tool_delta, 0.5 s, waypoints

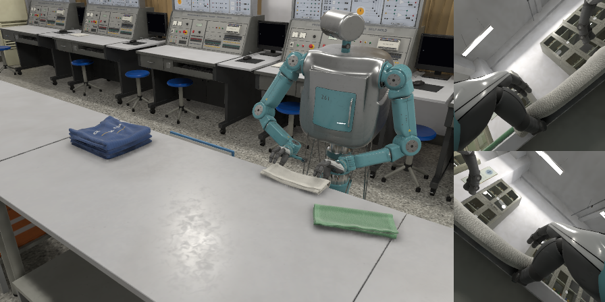R 208 777 1501, -47 47 -75, -25 -88 -40, 71, tips 15 3 124, 21 89 125, 4 89 125. L 371 777 1377, -59 47 -65, 32 88 35, 70, tips 15 -4 124, 21 -89 125, 4 -89 125. Base. Camera 1598, 0 42 91, 100 0 0

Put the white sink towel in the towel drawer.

R500514483500500500499t500501500i500500500m500500500 L501485484500500500500t500500500i500500500m500500500 B500500500
